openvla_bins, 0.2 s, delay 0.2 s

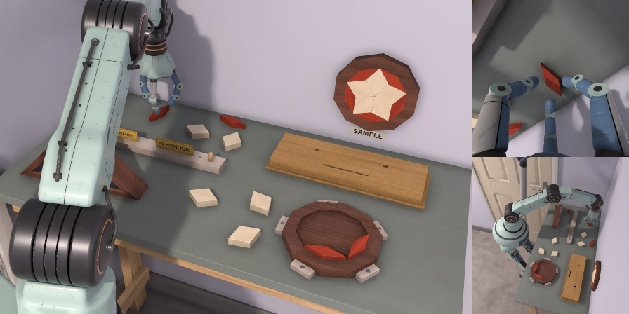R -202 -143 1369, -1 80 59, 10 -59 80, 44, tips 0 -29 147, 26 15 147, -26 15 146. Base. Camera 1621, 1 -80 -59

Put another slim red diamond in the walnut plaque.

128 130 130 128 128 128 78 128 128 128 128 128 128 128 128 128 128 128 128
